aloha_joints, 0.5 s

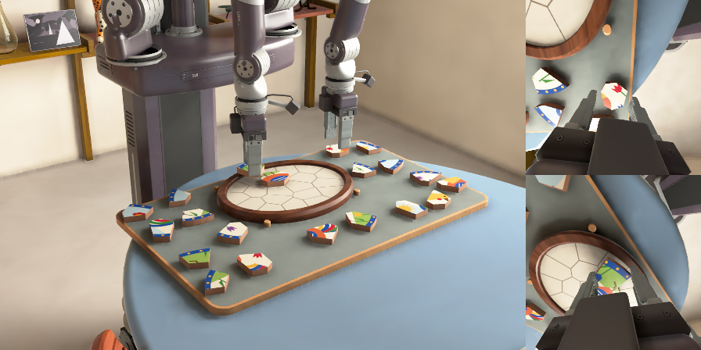R joints -33 21 49 107 -1 3 152, 284 -41 66, 0 0 -100, -89 46 0, 59. L joints 9 32 36 127 -1 -15 -112, 267 223 55, 0 0 -100, -97 23 0, 59. Torso joints 684. Base. Camera 1406 -833 688, -73 53 -43, 59 81 0
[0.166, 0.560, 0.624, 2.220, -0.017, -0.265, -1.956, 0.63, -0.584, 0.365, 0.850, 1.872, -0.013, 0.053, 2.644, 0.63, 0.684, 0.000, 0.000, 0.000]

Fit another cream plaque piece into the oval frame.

[0.165, 0.609, 0.645, 2.181, -0.016, -0.295, -1.947, 0.62, -0.582, 0.377, 0.870, 1.853, -0.007, 0.039, 2.636, 0.53, 0.680, 0.000, 0.000, 0.000]
